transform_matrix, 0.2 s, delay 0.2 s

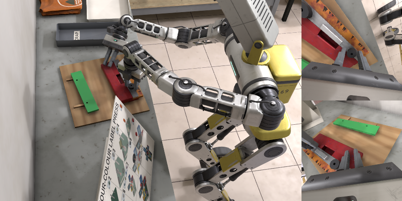R 569 -297 49, 46 70 -54, 84 -55 0, 14. L 477 -151 52, 1 0 -100, -75 66 -1, 36. Base. Camera 616 981 1314, -13 -63 -77, -99 14 5
right matrix: 0.293 0.837 0.462 0.569 0.455 -0.547 0.702 -0.297 0.841 0.004 -0.542 0.049; gripper: 0.014
left matrix: -0.661 -0.751 0.007 0.477 -0.751 0.661 -0.004 -0.151 -0.001 -0.008 -1.000 0.052; gripper: 0.036
base: 0.000 0.000 0.000

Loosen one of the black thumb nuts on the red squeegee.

right matrix: 0.305 0.838 0.453 0.569 0.466 -0.546 0.697 -0.296 0.831 -0.001 -0.557 0.041
left matrix: -1.000 0.030 0.003 0.478 0.030 1.000 -0.001 -0.152 -0.003 -0.001 -1.000 0.050
